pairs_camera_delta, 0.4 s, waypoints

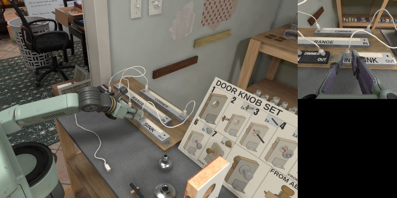R -58 58 955, 57 23 79, 66 44 -60, 24. Base. Camera 659, 4 -83 -56

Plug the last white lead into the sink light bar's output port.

position x=-27 y=+13 z=-67 rotation rx=-14.4 ry=-23.4 rz=-1.4 | base forward=+0 left=+0 turn_left=+0.0
